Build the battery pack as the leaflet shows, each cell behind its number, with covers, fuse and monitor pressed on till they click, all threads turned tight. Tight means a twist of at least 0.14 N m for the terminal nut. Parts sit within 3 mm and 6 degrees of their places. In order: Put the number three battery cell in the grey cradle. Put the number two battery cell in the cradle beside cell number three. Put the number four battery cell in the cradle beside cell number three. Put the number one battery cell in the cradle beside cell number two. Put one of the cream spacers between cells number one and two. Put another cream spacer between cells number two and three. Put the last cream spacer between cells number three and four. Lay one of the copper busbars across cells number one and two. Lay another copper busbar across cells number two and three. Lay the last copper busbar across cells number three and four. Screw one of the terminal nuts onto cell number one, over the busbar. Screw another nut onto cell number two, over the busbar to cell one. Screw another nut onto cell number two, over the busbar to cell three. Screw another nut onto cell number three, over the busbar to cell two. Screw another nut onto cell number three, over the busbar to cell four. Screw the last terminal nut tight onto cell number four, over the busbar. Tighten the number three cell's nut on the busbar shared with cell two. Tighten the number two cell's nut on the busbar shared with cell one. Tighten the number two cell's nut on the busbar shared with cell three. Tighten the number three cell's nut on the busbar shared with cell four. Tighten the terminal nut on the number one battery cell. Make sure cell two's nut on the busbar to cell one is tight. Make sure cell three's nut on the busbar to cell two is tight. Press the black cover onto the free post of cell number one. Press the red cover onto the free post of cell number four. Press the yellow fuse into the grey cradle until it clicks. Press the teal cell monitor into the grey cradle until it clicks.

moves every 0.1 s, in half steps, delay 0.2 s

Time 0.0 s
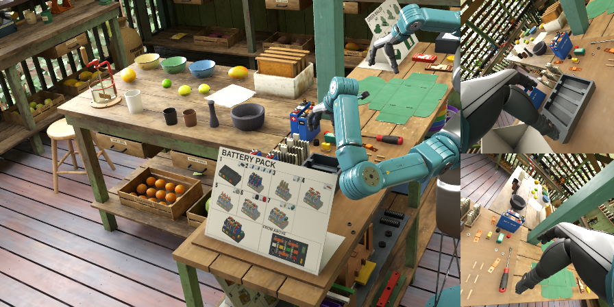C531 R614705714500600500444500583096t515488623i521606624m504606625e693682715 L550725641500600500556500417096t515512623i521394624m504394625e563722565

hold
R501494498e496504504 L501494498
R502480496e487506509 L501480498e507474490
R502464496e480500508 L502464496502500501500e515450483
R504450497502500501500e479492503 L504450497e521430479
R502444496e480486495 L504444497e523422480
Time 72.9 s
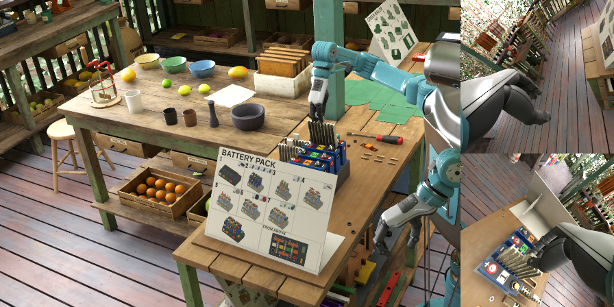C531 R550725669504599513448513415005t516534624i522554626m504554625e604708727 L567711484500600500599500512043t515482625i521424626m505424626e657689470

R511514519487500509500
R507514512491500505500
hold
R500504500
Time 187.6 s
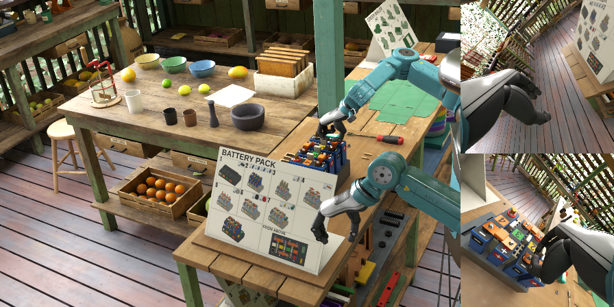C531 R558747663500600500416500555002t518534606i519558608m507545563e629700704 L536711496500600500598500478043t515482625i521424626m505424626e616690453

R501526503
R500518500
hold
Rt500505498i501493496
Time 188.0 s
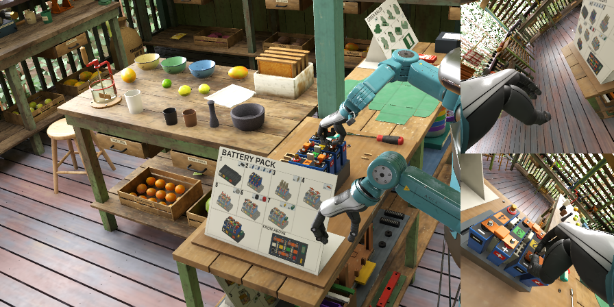C531 R558751664500600499418501557002t518534606i519558608m507545563e629701704 L536711496500600500598500478043t515482625i521424626m505424626e616690453

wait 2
Rt500502499i501496498
R500504500t501500500i501500500
R500506500t500499500i500501500
R498508499503496499500t500498500i500502500
R506510501
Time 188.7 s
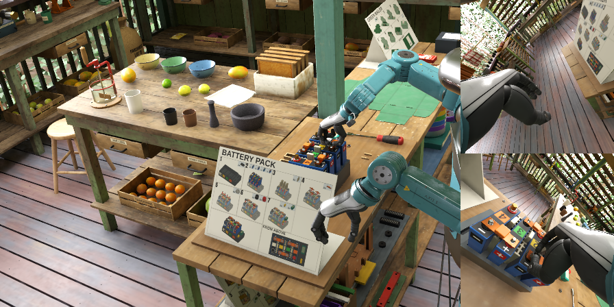C531 R558751664500600499418501557002t518534606i519558608m507545563e629702704 L536711496500600500598500478043t515482625i521424626m505424626e616690453

R518506504
R514502512
R494500517t500501500i500498499
R476500504
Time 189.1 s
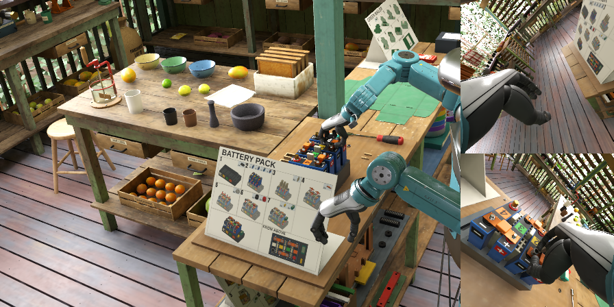C531 R560753665500600500417500556006t518532606i519561609m507545563e630702705 L536711496500600500598500478043t515482625i521424626m505424626e616690453

R468500480
R479500465t500502499
R497498465
R516500490t502503498e507492504
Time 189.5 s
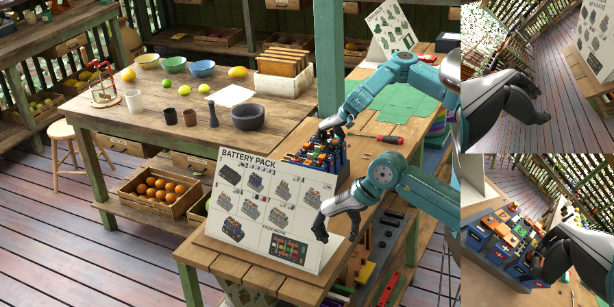C531 R557753664501600500417501555006t515531607i519559608m507545563e628703704 L537711497499600500598501478043t515482625i521424626m505424626e616690453

R532500520t501501500i500502500m500499503
R522498536t500500501m500499507
R497502534
R479502512i499498499m500500504
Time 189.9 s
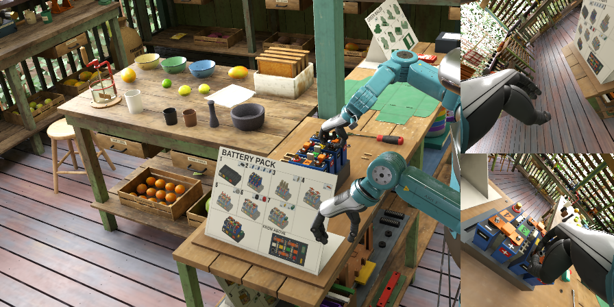C531 R559752663499600500417500555004t518534605i519562608m507544565e628702704 L536711496500600500598500478043t515482625i521424626m505424626e616689453

R470500480m500500502
R479500465i500499500
R497500465
R517500488t503503498
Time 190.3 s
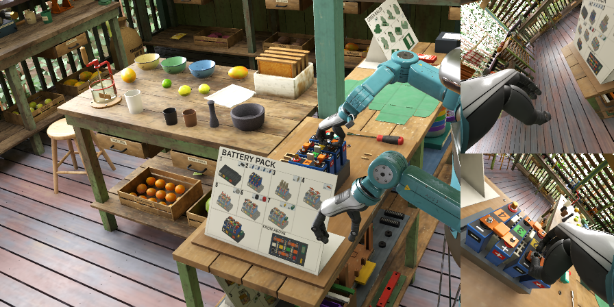C531 R557753664501600500417501556006t514531608i518561608m507543570e628702704 L537711497499600500598501478043t515482625i521424626m505424626e616689453

R530500520t501501499m500500501
R522498536m500500502
R497500534m500500502
R479502512e492492494
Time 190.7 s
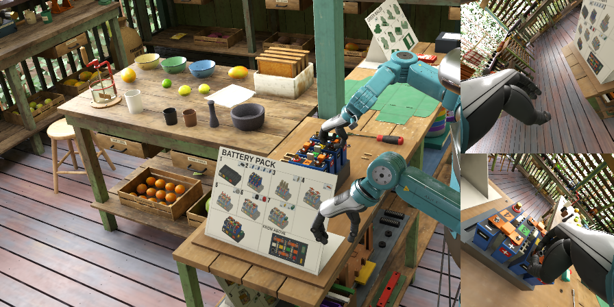C531 R559752663500600500417500555004t518534606i518562608m507543571e628702704 L536711496500600500598500478043t515482625i521424626m505424626e616689453

R468500480m500500501
R479500465
R497500465t503501500
R516502490
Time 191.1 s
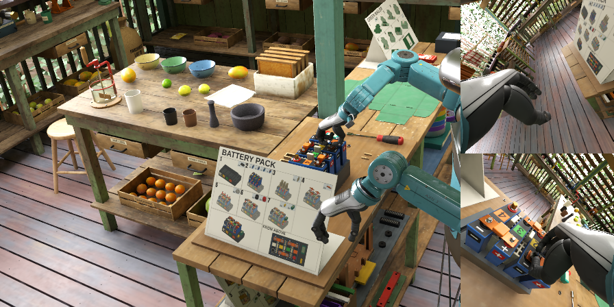C531 R557752664501600500417501556005t514532607i518561608m507543573e628702704 L537711497499600500598501478043t515482625i521424626m505424626e616690453

R530500520
R522498536m500500501
R497500532
R479502510
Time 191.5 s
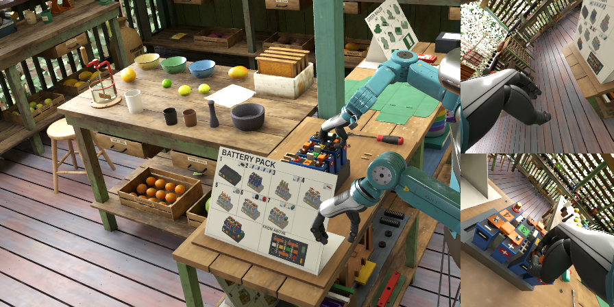C531 R559752663500600500417500555005t518533607i518562608m507543573e628702704 L536711496500600500598500478043t515482625i521424626m505424626e616690453

R468502480
R479500465
R497500465t503502499
R519500489t502503498
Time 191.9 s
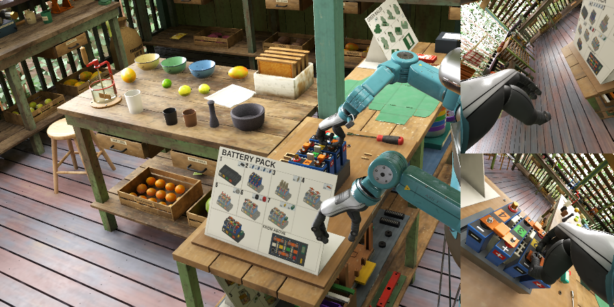C531 R557753663501600500417501555006t515531608i518561608m507543574e628702704 L537711496499600500598501478043t515482625i521424626m505424626e616689453

R532500520
R522498537t500501500e537496520
R497500534t500499500e518496509
R479500512t500499500
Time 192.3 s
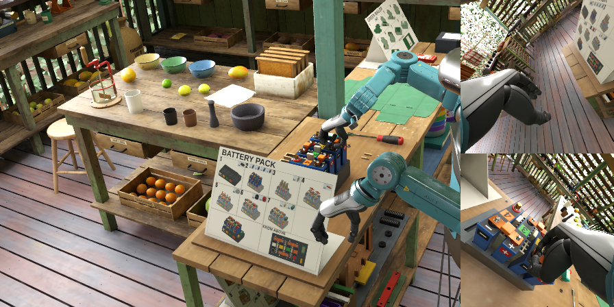C531 R559752663499600500417500555004t518534606i518562608m507543574e628702704 L536711496500600500598500478043t515482625i521424626m505424626e616690453

R470500480
R478502464
R497500465t503502499
R517502488t502503499
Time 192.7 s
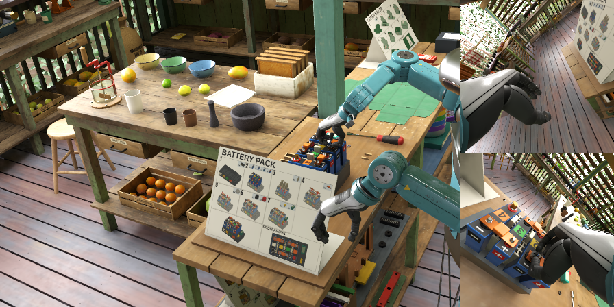C531 R557753664501600500417501555006t515531607i518561608m507543574e629702704 L537710497499600500598501478043t515482625i521424626m505424626e616690453

R532500520
R522498536t500501500
R497500534t500499500
R479502512t500499500
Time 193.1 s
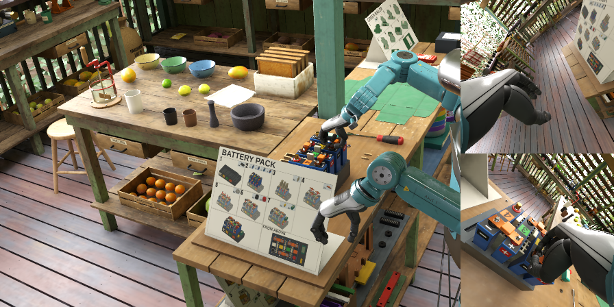C531 R559752663500600500417500555004t518534606i518562608m507543574e628702704 L536711496500600500598500478043t515482625i521424626m505424626e616690453

R470500480
R478500463e466490479
R497500465t503502499e478492485
R516500490e505496503
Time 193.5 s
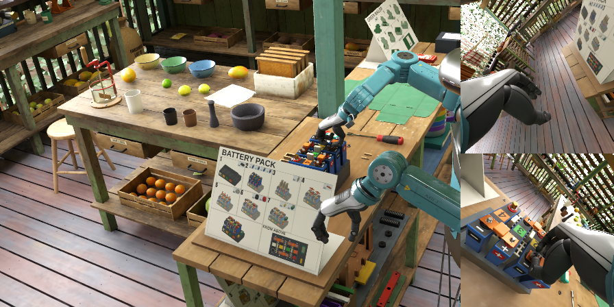C531 R557753664501600500417501556006t515531608i518561608m507543574e628703704 L537711497499600500598501478043t515482625i521424626m505424626e616690453

R532502520e530502517
R522498536
R498502535
R479502512
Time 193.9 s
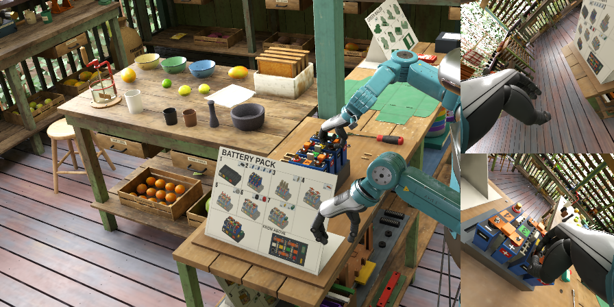C531 R559752663499600500417500555005t518533606i518563609m507543574e628702704 L536711496500600500598500478043t515482625i521424626m505424626e616690453

R468500480
R478500464
R498500468
R513502482t501503499
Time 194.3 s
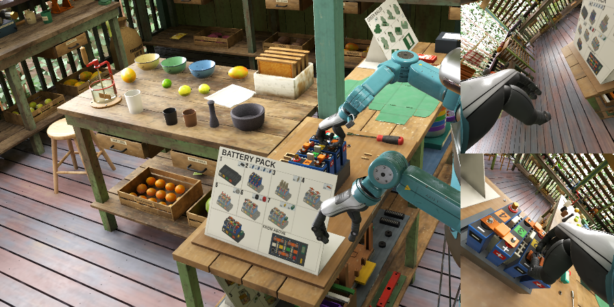C531 R556752663500600500417500555006t516531607i518561608m507543574e628702704 L537711496499600500598501478043t515482625i521424626m505424626e616689453

R513500491t500501500
hold
hold
hold
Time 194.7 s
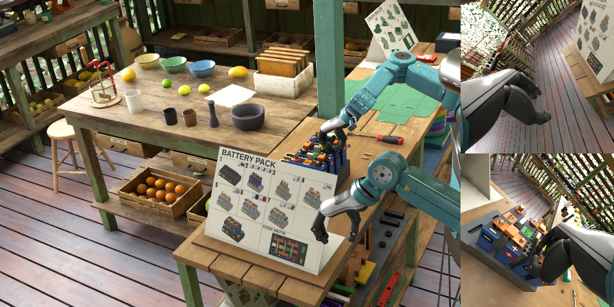C531 R558752660500600500417500556003t518534606i518561608m507543574e626702702 L536711496500600500598500478043t515482625i521424626m505424626e616689453

R513500520t500499500
R522500537
R509500540
R488500530
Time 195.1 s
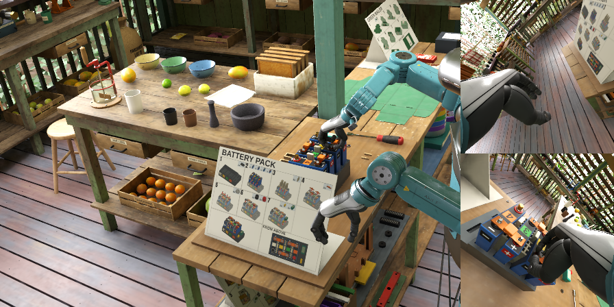C531 R559753662500600500417500555004t518534606i518561608m507543574e627702703 L536711496500600500598500478043t515482625i521424626m505424626e616689453

R476500499i499499500e481494488
R470500470e464488478
R487500462t501502499
R506500474
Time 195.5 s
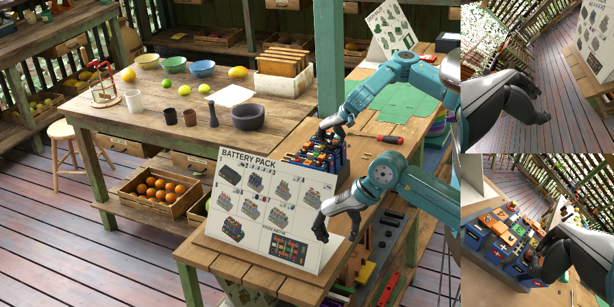C531 R557753665501600500417501556005t515532607i518561608m507543574e629702704 L537711497499600500598501478043t515482625i521424626m505424626e616690453

R527502504
R531500531
R511500537
R489504526501500498500
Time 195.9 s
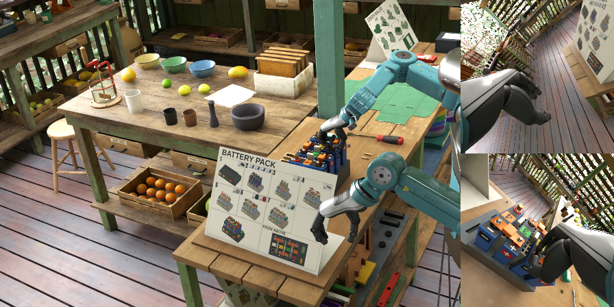C531 R558752662500600500417500555004t518534606i518562608m507543574e627702703 L536711496500600500598500478043t515482625i521424626m505424626e616689453

R471500495
R470500470
R487500462
R507502472t505502499
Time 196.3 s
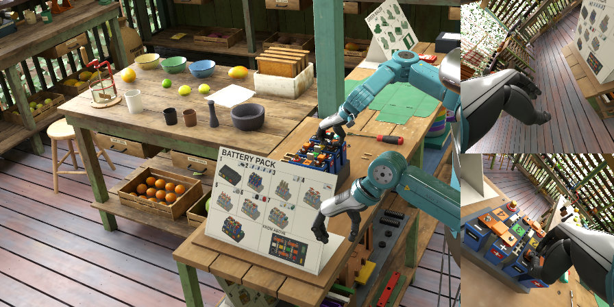C531 R557752665501600501417500556005t514532607i518561608m507543574e629702704 L536711496499600500598501478043t515482625i521424626m505424626e616689453

R525502503
R531498533e537498520
R510498538
R490504529
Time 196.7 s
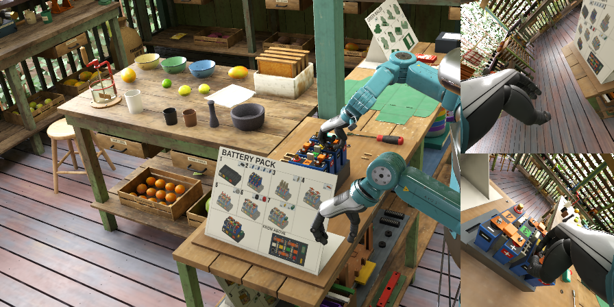C531 R558752662500600500417500555004t518533606i518561608m507543574e627702703 L536711496500600500598500478043t515482625i521424626m505424626e616689453

R471500495
R470500470t499501500
R488500465t501503499
R509502478t501504498
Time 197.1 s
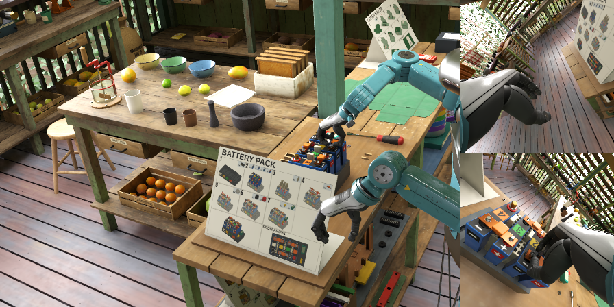C531 R557752664500600500417500555007t516530608i518561608m507543574e629702704 L536710496499600500598501478043t515482625i521424626m505424626e616690453

R529502505
R530500530t501500500
R509500536t500499500
R491504527
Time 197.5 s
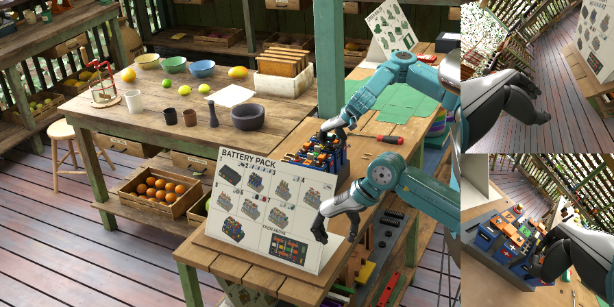C531 R559752662499600500417499555004t517534606i518562608m507543574e627702703 L536711496500600500598500478043t515482625i521424626m505424626e616690453

R473500496e481492488
R470500470
R486500464t501502499
R509502478t502503499
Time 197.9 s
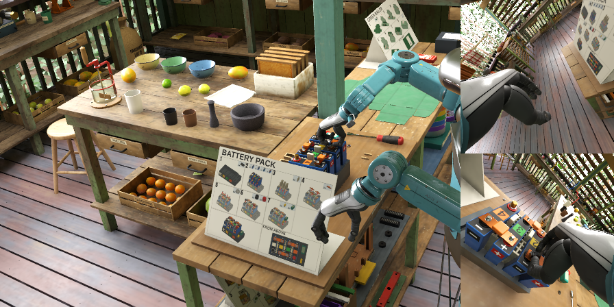C531 R557752664501600500417500555006t516531607i518561608m507543574e629702704 L536710496499600500598501478043t515482625i521424626m505424626e616690453

R527502504
R530498530t501500500
R509500536
R491504531t500499500
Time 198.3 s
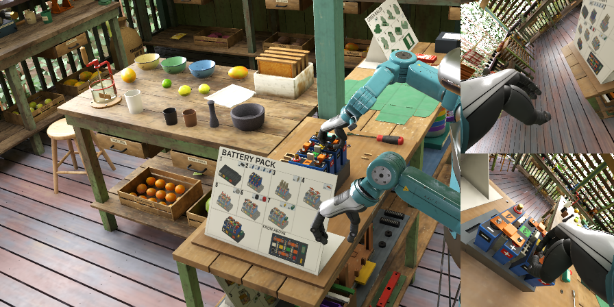C531 R559752662500600500417500555004t518534606i518562608m507543574e627702703 L536711496500600500598500478043t515482625i521424626m505424626e616690453

R474500498
R470500470
R486500462t501503499
R507500477t502504498e492490494
